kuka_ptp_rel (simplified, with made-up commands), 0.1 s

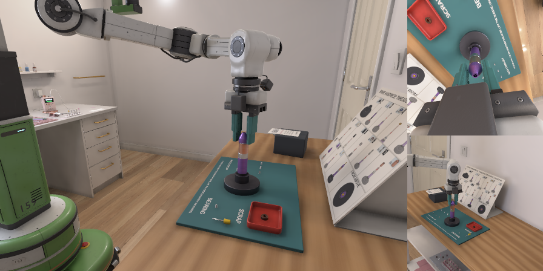R joints -43 78 91 77 -79 -86 75, 875 6 153, 0 0 -100, -94 34 0, 30. Torso joints 482. Base. Camera 965 -584 340, -31 90 -29, 95 32 0

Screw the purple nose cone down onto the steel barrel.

PTP_REL {A1 -0.05, A2 -0.21, A3 -0.26, A4 0.02, A5 0.18, A6 -0.21, A7 -11.84}
